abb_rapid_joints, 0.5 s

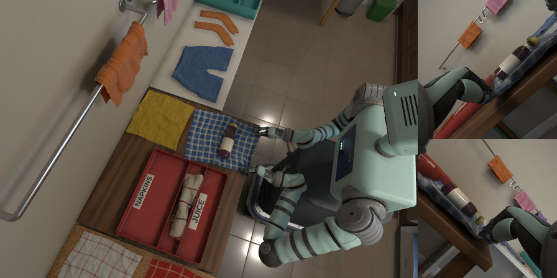R joints -4 11 -44 133 -36 -67 66, 394 -83 35, 63 0 -77, 77 0 63, 0, tips 9 40 103, 17 33 102, 3 43 107. L joints 46 43 -87 136 7 -129 139, 394 103 31, 63 0 -78, -78 0 -63, 0, tips 11 -40 103, 18 -39 105, 3 -41 107. Torso joints 201. Base. Camera 559 425 1024, 4 -38 -92, -95 -31 8
T_ROB_R: MoveAbsJ [-4.2,11.5,-43.6,133.1,-35.7,-66.7,65.7], vmax, fine, tool0;
T_ROB_R: g_MoveTo 0.0;
T_ROB_R: Set_thumb [8.7,40.1,103.0];
T_ROB_R: Set_index [16.9,32.9,101.8];
T_ROB_R: Set_middle [3.3,42.7,107.3];
T_ROB_L: MoveAbsJ [46.4,43.2,-86.8,136.1,6.7,-129.0,138.8], vmax, fine, tool0;
T_ROB_L: g_MoveTo 0.0;
T_ROB_L: Set_thumb [10.7,-39.8,103.1];
T_ROB_L: Set_index [17.7,-39.2,104.5];
T_ROB_L: Set_middle [2.8,-41.1,107.2];
Set_torso [201.0];
Set_base [0.0,0.0,0.0];

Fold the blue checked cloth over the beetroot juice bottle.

T_ROB_R: MoveAbsJ [6.8,5.6,-37.7,137.0,-7.5,-92.5,58.5], vmax, fine, tool0;
T_ROB_R: Set_thumb [18.1,72.9,81.2];
T_ROB_R: Set_index [13.8,15.9,90.0];
T_ROB_R: Set_middle [5.3,24.5,96.1];
T_ROB_L: MoveAbsJ [48.9,44.3,-71.8,140.6,30.7,-128.3,131.2], vmax, fine, tool0;
T_ROB_L: Set_thumb [18.4,-72.1,81.4];
T_ROB_L: Set_index [14.5,-15.3,89.9];
T_ROB_L: Set_middle [4.8,-25.2,96.8];
